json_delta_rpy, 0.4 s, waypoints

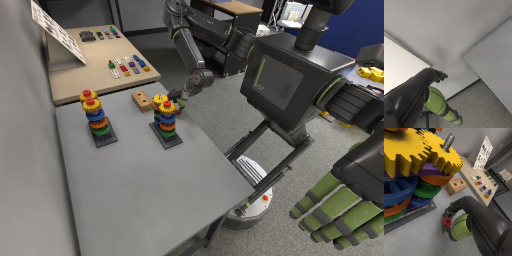R 367 -239 29, 1 -1 -100, 52 -86 1, 17, tips 15 30 124, 24 60 125, 6 63 125, -10 41 57, -21 39 54. L 418 326 309, 0 0 -100, -100 0 0, 96, tips 15 12 123, 21 -106 124, 4 -106 125, -13 -107 122, -28 -104 102. Base. Camera 669 310 565, -42 -57 -71, -84 53 7

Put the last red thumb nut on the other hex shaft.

{"right": {"position": {"x": 28.5, "y": 16.3, "z": 145.3}, "rotation": {"roll": 0.0, "pitch": -0.1, "yaw": 10.2}, "grip": 0.03, "thumb": {"thumb_x": 0.4, "thumb_y": 7.0, "thumb_z": -1.8}, "index": {"index_x": -0.4, "index_y": -2.2, "index_z": -0.6}, "middle": {"middle_x": -0.2, "middle_y": -4.0, "middle_z": -1.2}, "ring": {"ring_x": -0.1, "ring_y": 0.1, "ring_z": -0.4}, "little": {"little_x": 0.2, "little_y": 0.6, "little_z": -0.1}}, "left": {"position": {"x": -0.7, "y": -0.1, "z": 0.3}}, "base": {"forward": -0.1, "left": -0.2, "turn_left": 0.0}}
